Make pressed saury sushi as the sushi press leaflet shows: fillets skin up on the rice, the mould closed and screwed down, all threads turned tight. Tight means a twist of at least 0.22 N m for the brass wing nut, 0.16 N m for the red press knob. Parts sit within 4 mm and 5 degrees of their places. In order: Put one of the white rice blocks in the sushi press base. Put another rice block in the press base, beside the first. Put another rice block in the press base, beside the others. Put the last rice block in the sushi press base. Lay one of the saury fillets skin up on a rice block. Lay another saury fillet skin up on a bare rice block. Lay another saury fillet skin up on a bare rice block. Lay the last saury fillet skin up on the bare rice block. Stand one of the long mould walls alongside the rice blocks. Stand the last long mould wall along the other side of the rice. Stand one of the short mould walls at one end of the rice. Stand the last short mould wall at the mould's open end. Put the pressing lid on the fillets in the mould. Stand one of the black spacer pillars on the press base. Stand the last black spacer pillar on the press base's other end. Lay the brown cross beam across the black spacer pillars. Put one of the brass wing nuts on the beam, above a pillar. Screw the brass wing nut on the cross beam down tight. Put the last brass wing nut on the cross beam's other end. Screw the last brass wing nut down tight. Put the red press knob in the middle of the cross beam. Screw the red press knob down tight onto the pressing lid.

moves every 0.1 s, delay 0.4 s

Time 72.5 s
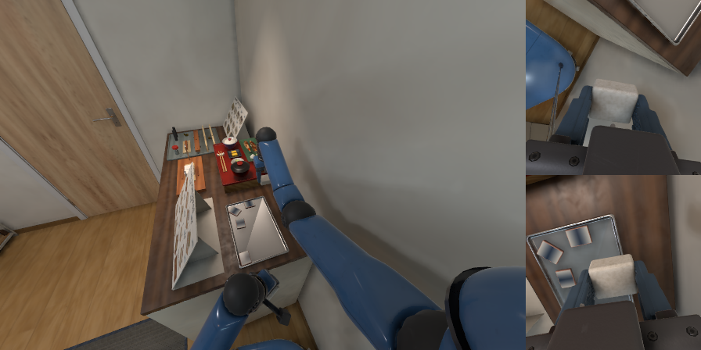C541 R502638404498600508596499529050e526607328 L505663297529591531568458560049e446660233 E491541

R505469517503495501500
R503485511502497501500
R501496506
R500499502
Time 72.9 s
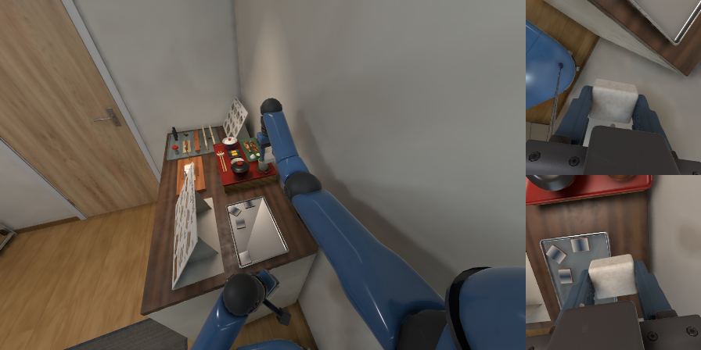C541 R505615415497599513592497540050e527585335 L505663297529591531568458560049e446660233 E491541

R500500500
hold
hold
B500502499
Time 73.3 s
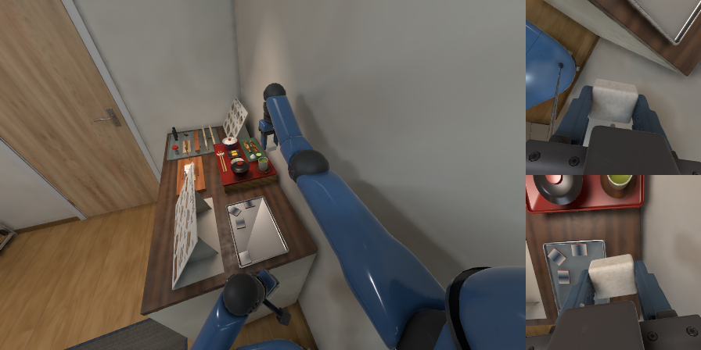C541 R507606421495599516590497544049e528571337 L505663297529591531568458560049e446660233 E491541

B499506498
B497512496
B496517495
B495521493
B494525492
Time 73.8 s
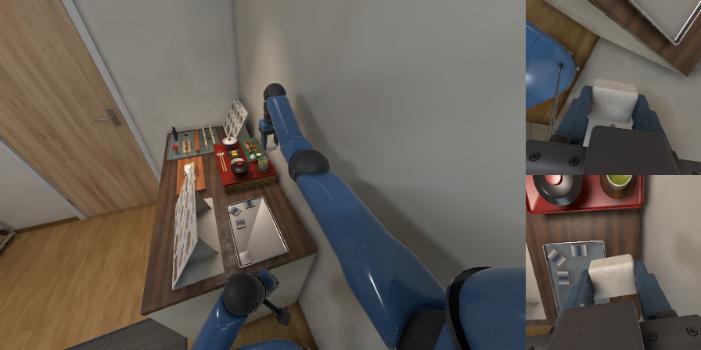C541 R507606421495599516590497544049e528571337 L505663297529591531568458560049e446660233 E491541

B493529491
B493533489
B492536487
B491540487
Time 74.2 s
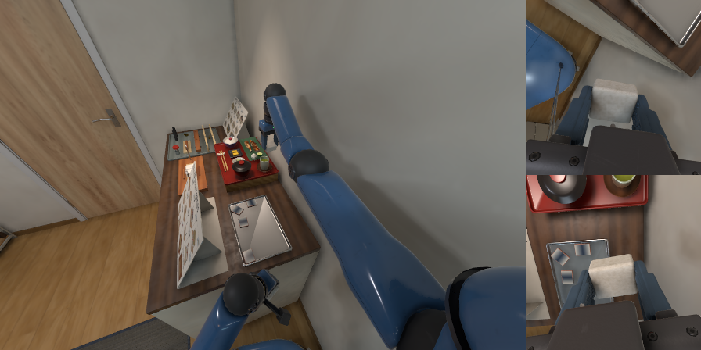C541 R507606421495599516590497544049e528571337 L505663297529591531568458560049e445660233 E491541

B490544486
B490547484
B489549483
B489551483
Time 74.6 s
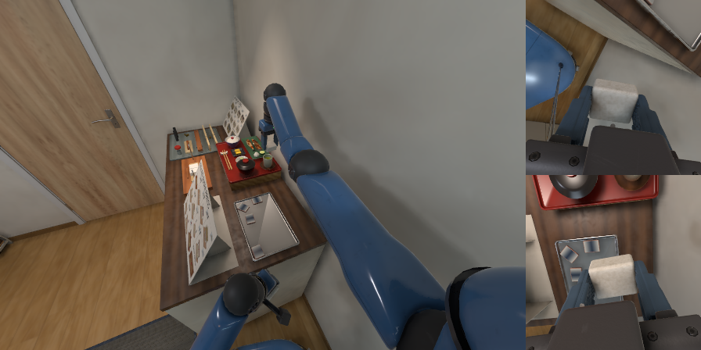C541 R507606421495599516590497544049e528571337 L505663297529591531568458560049e445660233 E491541

B488554482
B488556482
B488557481
B489559480
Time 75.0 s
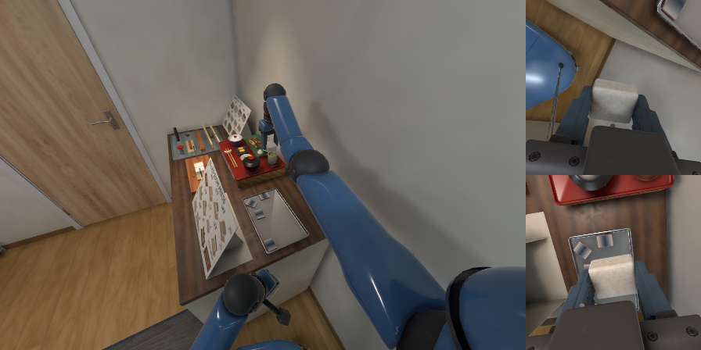C541 R507606421495599516590497544050e528571337 L505663297529591531568458560049e446660233 E491541

B489560479
R495502503500499499500 B488560480
B487559481
B487558482
